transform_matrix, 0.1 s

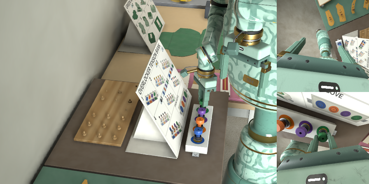R 57 -260 75, 0 0 -100, -41 -91 0, 30. L 388 134 467, 0 0 -100, 0 -100 0, 110. Base. Camera 1264 729 1080, -56 -64 -53, -75 66 -1
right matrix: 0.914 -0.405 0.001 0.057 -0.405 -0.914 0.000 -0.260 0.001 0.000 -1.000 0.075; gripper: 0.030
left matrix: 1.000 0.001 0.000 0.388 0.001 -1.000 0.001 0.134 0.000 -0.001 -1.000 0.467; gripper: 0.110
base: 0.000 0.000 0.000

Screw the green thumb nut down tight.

right matrix: 0.795 -0.606 0.001 0.057 -0.606 -0.795 0.000 -0.260 0.001 0.000 -1.000 0.075; gripper: 0.021
left matrix: 1.000 0.001 0.000 0.389 0.001 -1.000 0.001 0.134 0.000 -0.001 -1.000 0.467
